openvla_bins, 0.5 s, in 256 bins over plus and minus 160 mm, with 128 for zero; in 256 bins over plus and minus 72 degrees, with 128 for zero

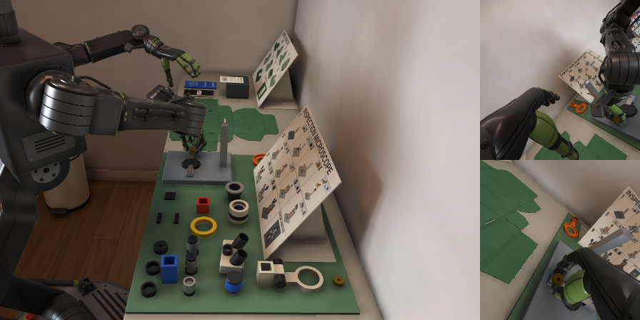R -170 -43 1381, -7 84 54, 100 5 5, 18, tips 15 30 124, 23 62 125, 6 63 125, -9 41 57, -21 41 52. L -209 -290 1395, 39 88 28, -79 17 58, 96, tips 15 12 123, 21 -106 124, 4 -106 125, -13 -107 122, -28 -104 102. Base. Camera 778, 6 -84 -54

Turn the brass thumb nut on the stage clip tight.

127 128 128 125 168 154 55 127 115 132 129 135 130 128 137 130 128 129 127 128 128 128 128 128 128 128 128 128 255 128 128 128 128 128 128 128 128 128 128 128 128 128 128 128 128 128 128
